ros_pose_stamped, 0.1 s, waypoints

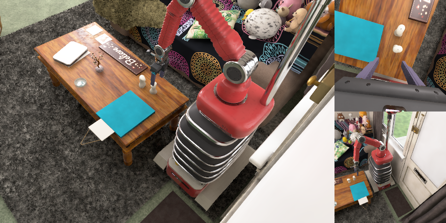R 75 -475 607, 1 -11 -99, -99 -13 0, 83. Camera 955 357 1871, -47 -38 -80, -70 71 7
pose: {position: {x: 0.0750, y: -0.4749, z: 0.6071}, orientation: {x: 0.750, y: -0.659, z: 0.043, w: 0.038}}
gripper: {position: 0.0830}

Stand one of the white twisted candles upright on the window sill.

pose: {position: {x: 0.0468, y: -0.5211, z: 0.5418}, orientation: {x: 0.724, y: -0.686, z: 0.049, w: 0.045}}
gripper: {position: 0.0790}
